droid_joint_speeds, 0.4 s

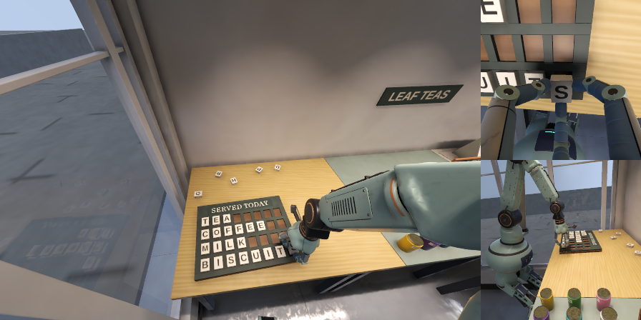R joints -7 7 137 6 22 105, 303 58 58, 5 7 -100, -24 -97 -8, 31, tips 0 -23 146, 22 12 146, -20 12 146. Torso joints 173. Base. Camera 63 220 671, 74 9 -66, 12 -99 0

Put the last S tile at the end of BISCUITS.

[0.00, 0.08, -0.01, 0.02, -0.06, -0.02, 0.89, 0.000, 0.000, 0.000, 0.000, 0.000, 0.000, 0.000, 0.000, 0.000, 0.000, 0.000, 0.000, 0.000]
